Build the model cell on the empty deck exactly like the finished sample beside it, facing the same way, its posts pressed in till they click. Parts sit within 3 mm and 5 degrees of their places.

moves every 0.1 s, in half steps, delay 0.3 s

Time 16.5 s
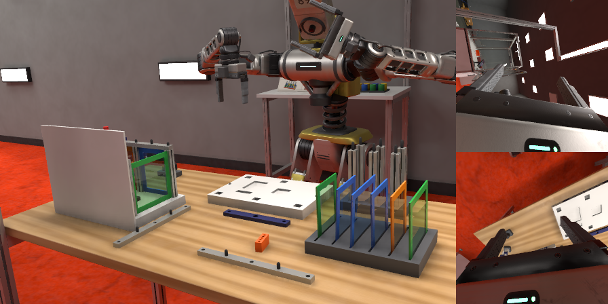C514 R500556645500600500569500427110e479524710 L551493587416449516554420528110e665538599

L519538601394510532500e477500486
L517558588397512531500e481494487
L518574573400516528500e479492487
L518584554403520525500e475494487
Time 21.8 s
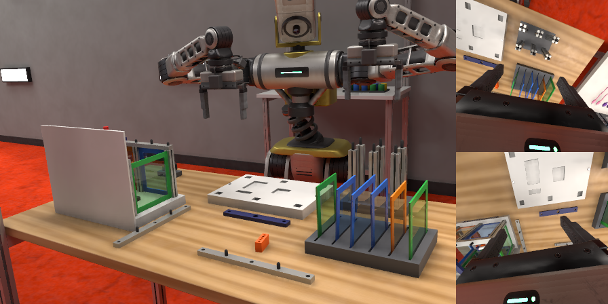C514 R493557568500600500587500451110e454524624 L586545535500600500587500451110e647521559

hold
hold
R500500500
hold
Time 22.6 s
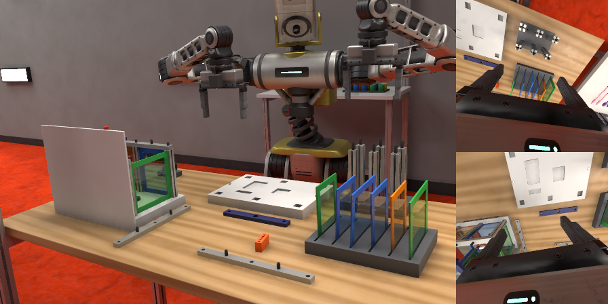C514 R494556569500600500587500451110e454524625 L587545536500600500587500451110e648521560

R459500516503532497460e478472535
R445502520504542495487e472470547
R432502526506552496500e470474553
R423502529506560494500e470490553
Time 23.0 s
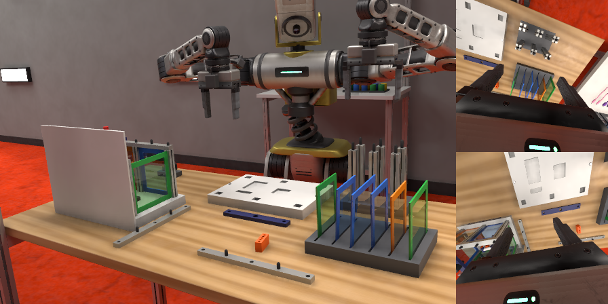C514 R490556570501600501582500442070e451520629 L587545536500600500587500451110e648522559

R421504529504564493500
R421504529503564492500
R421502529503562492500
R421502529503562492500
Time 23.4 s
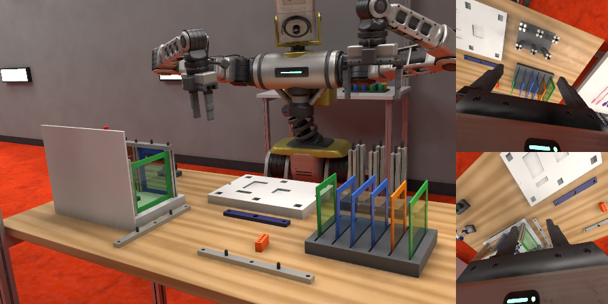C514 R475557576506600504551500414057e444518641 L587545536500600500587500451110e648522560

R422504527501562492500
R420504526501562492500
R420502526499562491500
R420502526498562493500
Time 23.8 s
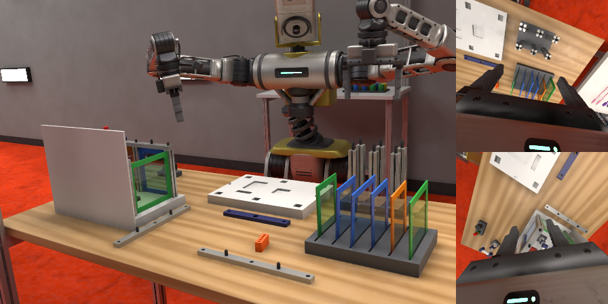C514 R457558582514599500504500400057e439521653 L587545536500600500587500451110e648522559

R418504525498562493500
R418504524496562492500e494502544
R418502524494562494500
R418500525493562496500
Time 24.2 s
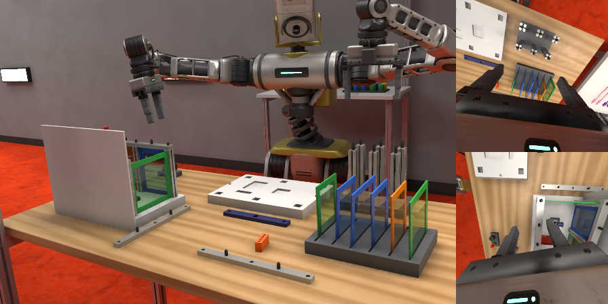C514 R439558588518598492457500410057e436523663 L587545536500600500587500451110e648522560

R416504525493564496500
R414504524493564496500
R414502524492562497500
R416502525492562499500
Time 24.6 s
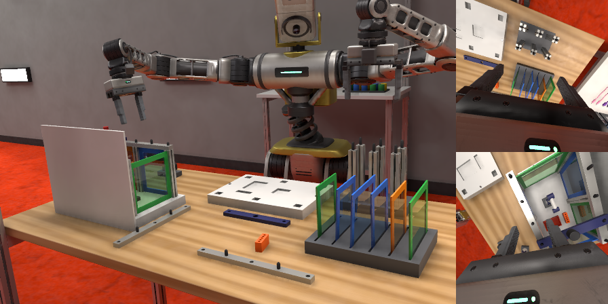C514 R420559593516596479420500440057e435524672 L587545536500600500587500451110e648521560

R415502527492562499500
R413502526492562499500
R416504525491560501500
R422506525493554502500
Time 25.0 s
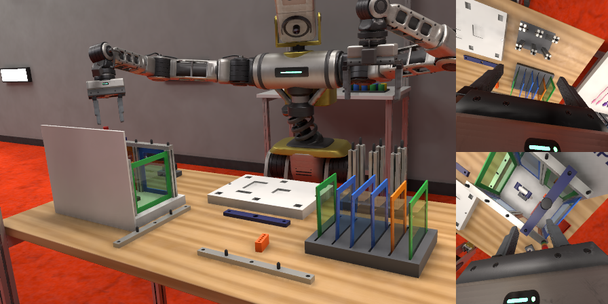C514 R401559599505594468401500485057e435525677 L587545536500600500587500451110e648521560

R436504521495544503500
R449506515495536503500
R455510515497534503500
R457516515497532503500
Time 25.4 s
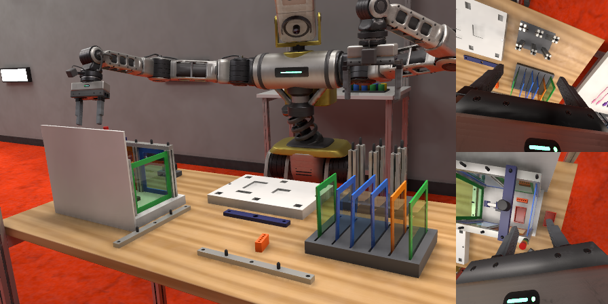C514 R383560604490592463404501528057e435526678 L587545536500600500587500451110e648521560

R465532511497524503500
R474548508497518501500
R485558506
R495562503
